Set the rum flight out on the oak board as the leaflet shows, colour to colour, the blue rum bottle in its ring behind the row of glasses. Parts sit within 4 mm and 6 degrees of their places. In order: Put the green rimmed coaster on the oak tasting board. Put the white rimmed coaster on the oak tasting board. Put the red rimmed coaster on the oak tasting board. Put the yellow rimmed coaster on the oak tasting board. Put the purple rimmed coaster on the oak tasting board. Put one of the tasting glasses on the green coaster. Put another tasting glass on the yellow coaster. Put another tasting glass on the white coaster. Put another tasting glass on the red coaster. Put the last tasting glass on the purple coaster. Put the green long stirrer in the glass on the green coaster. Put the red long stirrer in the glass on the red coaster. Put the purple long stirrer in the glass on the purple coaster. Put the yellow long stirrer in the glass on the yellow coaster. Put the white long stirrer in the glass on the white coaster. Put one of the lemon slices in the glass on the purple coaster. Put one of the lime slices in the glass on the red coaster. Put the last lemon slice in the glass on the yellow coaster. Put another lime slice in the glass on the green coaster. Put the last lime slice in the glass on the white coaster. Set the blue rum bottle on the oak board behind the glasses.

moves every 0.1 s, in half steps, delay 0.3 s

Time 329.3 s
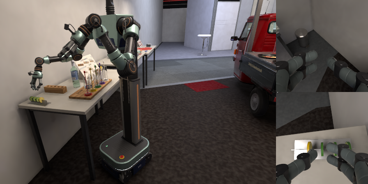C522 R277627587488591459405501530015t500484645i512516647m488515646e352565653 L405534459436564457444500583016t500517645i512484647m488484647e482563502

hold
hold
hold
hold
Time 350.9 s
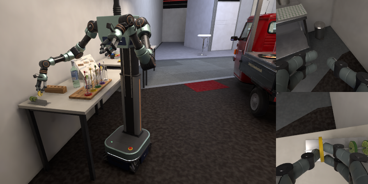C522 R289624582485590458405500532002t500490646i512508647m488509647e348560667 L453534479450564442425500566016t500517645i512484647m488484647e516563541

R547424463489498501500
R548430461488498503500
R541442466489498504500
R537450473490498503500
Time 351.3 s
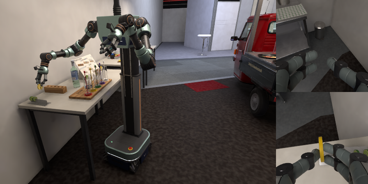C522 R299606574484586452405500531002t500490646i512508647m488509647e346555673 L453534479450564442425500566016t500517645i512484647m488484647e516563541

R525464481494498501500
R517474488494498501500
R508486496
R504494501
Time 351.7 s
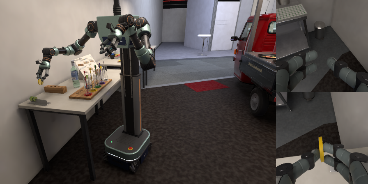C522 R306596568483583446405500530002t500490646i512508647m488509647e345554673 L453534479450564442425500566016t500517645i512484647m488484647e516563541

hold
hold
B498500500
B490500500
B479501500
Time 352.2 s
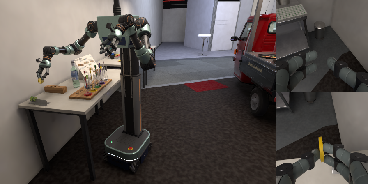C522 R307594567483582445404500530002t500490646i512508647m488509647e345554674 L453534479450564442425500566016t500517645i512484647m488484647e516563541

B468501500
B458502500
B450502500
B443502499
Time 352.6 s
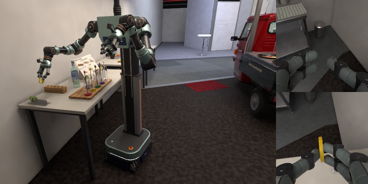C522 R310595571483582445404500530002t500490646i512508647m488509647e349553681 L455535483450565443425500566016t500517645i512484647m488484647e520563548

B438502499
B434502500
B433502500
B435502500
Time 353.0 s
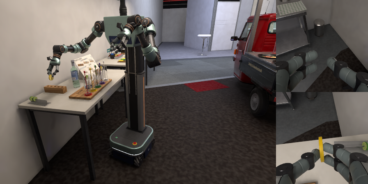C522 R322594592483582445405500530002t500490646i512508647m488509647e361553702 L468534504449564442425500566016t500517645i512484647m488484647e532563568

B436503499
B440502499
B446502500
B453502500
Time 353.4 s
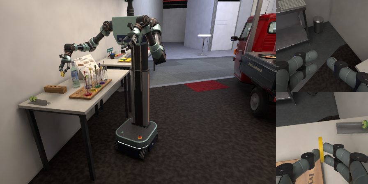C522 R336594617483582445405500530002t500490646i512508647m488509647e375554727 L482534529449564442425500566016t500517645i512484647m488484647e546563593

B463501500
B472501500
B483501500
hold
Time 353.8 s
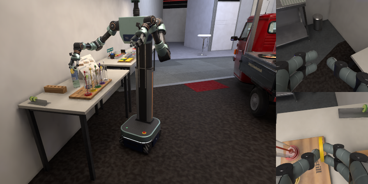C522 R347594637483582445405500530002t500490646i512508647m488509647e386554744 L493534549449564442425500566016t500517645i512484647m488484647e556563611

hold
hold
hold
R503496505
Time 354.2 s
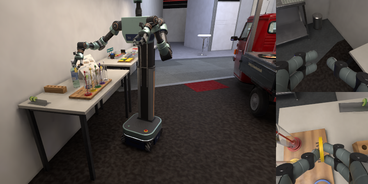C522 R351594642483581445405500530002t500490646i512508647m488509647e388554748 L496534554449564442425500566016t500517645i512484647m488484647e558563615

hold
hold
hold
hold
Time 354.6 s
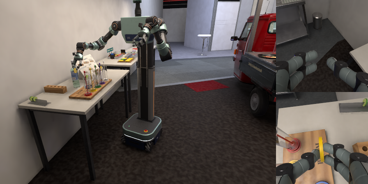C522 R350594641483582445405500530002t500490646i512508647m488509647e388554749 L496534553449564443425500566016t500517645i512484647m488484647e559563615

hold
R515494507503500500500
R532488515507498498500
R547484524512498497500
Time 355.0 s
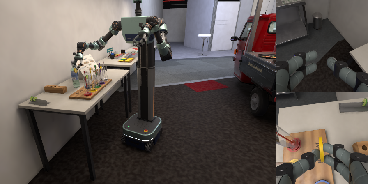C522 R350594642483582445405500530002t500490646i512508647m488509647e388554748 L496534553449564442425500566016t500517645i512484647m488484647e559563615

R561482532515498497500
R573480539517496495500
R582482544515494494500
R584494538511494496500
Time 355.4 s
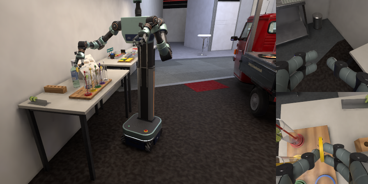C522 R357592645485585450404500529002t500490646i512508647m488509647e387551751 L496534554449564442425500566016t500517645i512484647m488484647e559563615

R583506527507492498500
R574516509504492498500
R561522497503492500500
R541522489
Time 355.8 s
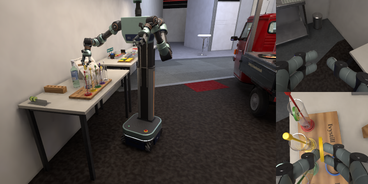C522 R375591653489590458403500525002t500490646i512508647m488509647e387547757 L496534554449564442425500566016t500517645i512484647m488484647e559563615

R521516489500496500500
R509508495
R503500500
hold
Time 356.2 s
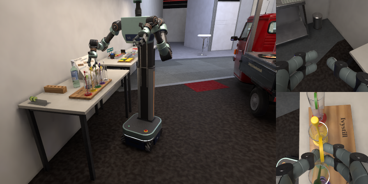C522 R386595652491591459402500521002t500490646i512508647m488509647e399562753 L496534553449564442425500566016t500517645i512484647m488484647e558563615

hold
hold
hold
R498500486500506500500
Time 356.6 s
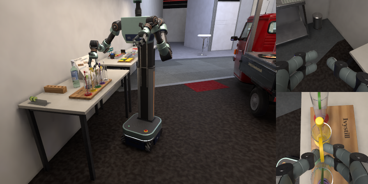C522 R386596652491591459402500520002t500490646i512508647m488509647e400563752 L496534554449564442425500566016t500517645i512484647m488484647e559563615

R498502473498512499500
R500504477i500496499m500494498
R501506493500504500500
R502508501
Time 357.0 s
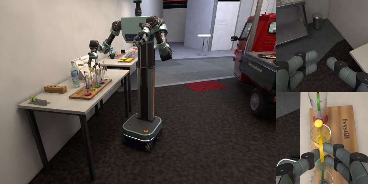C522 R386596649490590459403500524002t500490646i512508647m488509647e404568747 L496534554449564442425500566016t500517645i512484647m488484647e558563615

R502512504
R502514504
R500514503
R502516501
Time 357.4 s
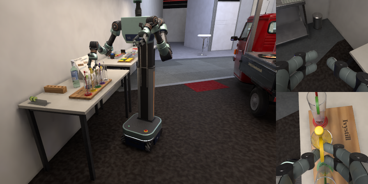C522 R386599647490591459403500526002t500490646i512509647m488509647e407571746 L496534553449564442425500566016t500517645i512484647m488484647e559563615

R502516501
R502514501
R502514504
R502508504
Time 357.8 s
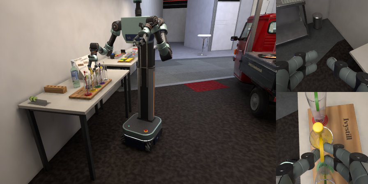C522 R386602647490591459403500525002t500490646i512509647m488509647e409572746 L496534553449564442425500566016t500517645i512484647m488484647e559563615

R500504503
hold
hold
R502498501
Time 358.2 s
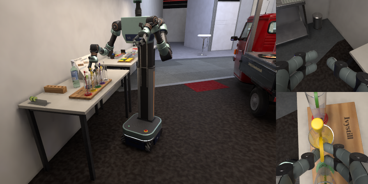C522 R386605648490591459403501526002t500490646i512509647m488509647e411573746 L496534553449564442425500566016t500517645i512484647m488484647e559563615

hold
Rt500505498m500497499
Rt500502499i500499499m500499499
Rt500499500i500501500m500501500
Rt500498500i500502500m500502500
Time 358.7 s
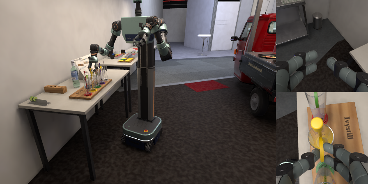C522 R386605647490591459403501526002t500490646i512509647m488509647e411573746 L496534553449564442425500566016t500517645i512484647m488484647e559563615

Rt500496500i500503500m500503500
Rt500496500i500505500m500504500
Rt500495500i500506500m500505500
hold
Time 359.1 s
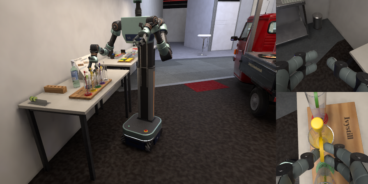C522 R386605647490591459403501526005t500488646i512510647m488511647e411573746 L496534553449564442425500566016t500517645i512484647m488484647e559563615

hold
Ri500501499
hold
hold
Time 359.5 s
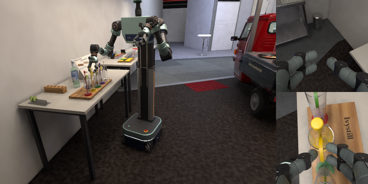C522 R386605647490591459403501526016t500483646i512516647m488516647e411573746 L496534553449564442425500566016t500517645i512484647m488484647e559563615

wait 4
R500498503
hold
hold
hold
R502484507
R501466511t500501499i500499500
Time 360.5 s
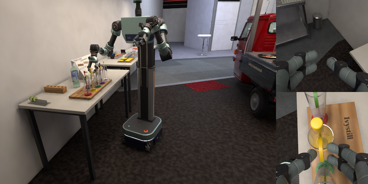C522 R386605648490591459403501526016t500483646i512516646m488516647e411573746 L496534553449564442425500566016t500517645i512484647m488484647e559563615

R497454513
R487448510497502500500
R466442504494502501500
R445446495492502501500
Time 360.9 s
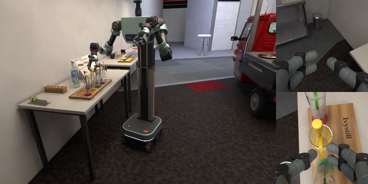C522 R386599649489590459403500526015t500484645i512516646m488516647e405569749 L496534553449564442425500566016t500517645i512484647m488484647e559563615

R423462485489502504500
R412478477486504505500
R416492475485504503500
R427500476486502505500
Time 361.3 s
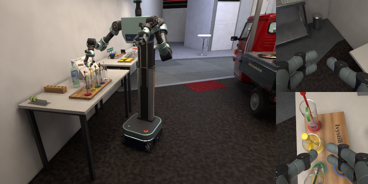C522 R374589648487588454404500527015t500484645i512515646m488516647e390554752 L496534554449564442425500566016t500517645i512484647m488484647e559563615

R450504483489502504500
R469504491
R485500496496500502500
hold
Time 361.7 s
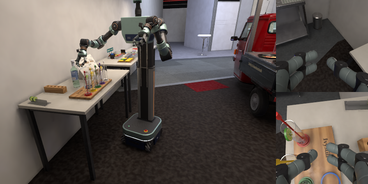C522 R358588642484583446404501529015t500484645i512515646m488516647e387551750 L496534553449564442425500566016t500517645i512484647m488484647e559563615

hold
hold
hold
hold
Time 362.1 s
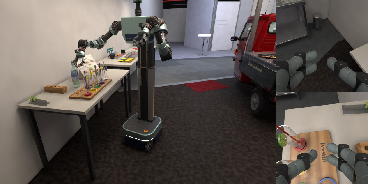C522 R356588641484582445404501529015t500484645i512515646m488516647e387551750 L496534554449564442425500566016t500517645i512484647m488484647e559563615

B505499500
B513498500
B523496500
R497504495 B531495500
B540493501
B547492501
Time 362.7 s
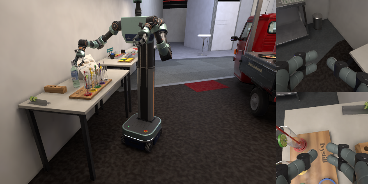C522 R354588639483581444404500529015t500484645i512515646m488516647e384552745 L495533552449564442425500566016t500517645i512484647m488484647e555563611

B552491500
B557491500
B560490501
B560490501
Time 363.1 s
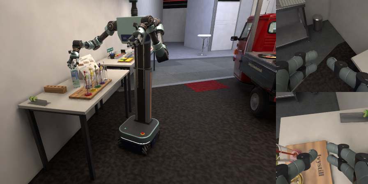C522 R342589624484582445404501529015t500484645i512515646m488516647e372552730 L483534536449564442425500566016t500517645i512484647m488484647e543563595

B562490500
B562490500
B557490501
B555491501
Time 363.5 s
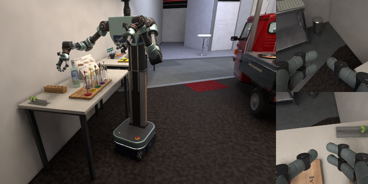C522 R326589602484582445404501529015t500484645i512515646m488516647e355551708 L467534515450564442425500566016t500517645i512484647m488484647e527563573

B549492500
B543493500
B534494501
B527495501
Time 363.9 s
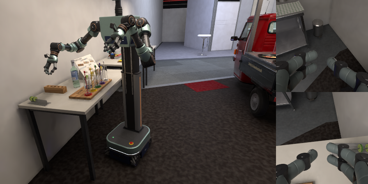C522 R311589582484582445404501529015t500484645i512515646m488516647e340551689 L451534495450564442425500566016t500517645i512484647m488484647e513563554

B519497500
B509499500
hold
hold
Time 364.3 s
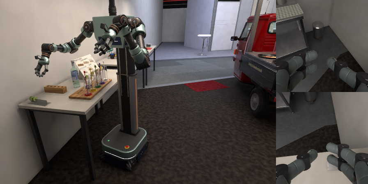C522 R302589570484582445404501529015t500484645i512515646m488516647e332551679 L443534483450564442425500566016t500517645i512484647m488484647e505563544

hold
hold
hold
hold
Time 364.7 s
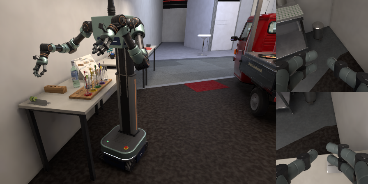C522 R302588570484582444404501528015t500484645i512515646m488516647e332551679 L443534483450564442425500566016t500517645i512484647m488484647e505563544

hold
hold
R493506509503500500500
R478520516 L503498502
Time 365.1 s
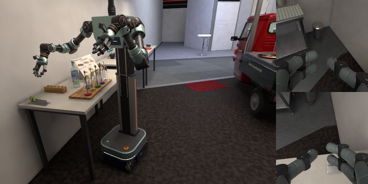C522 R302589569484582445404501528015t500484645i512515646m488516647e332551678 L442534482450564442425500566016t500517645i512484647m488484647e505563544

R462534523506502499500
R448546531510502497500
R439556536511502496500
R434566542511502499500
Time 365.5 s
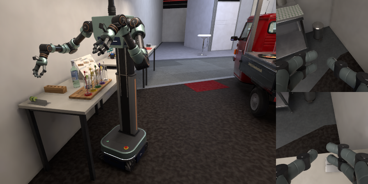C522 R298592571484583446404501529015t500484645i512515646m488516647e332551678 L443534482450564442425500566016t500517645i512484647m488484647e505563544

R434570542511502499500
R437574542510504497500
R442580538508504499500
R449582533507502501500
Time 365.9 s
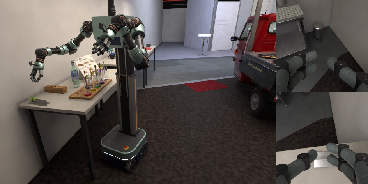C522 R285605579486587453405500530015t500484645i512515646m488516647e333553675 L442534482450564442425500566016t500517645i512484647m488484647e505563544

R459576526
R471564521503500500500
R483548515
R492532507502502501500
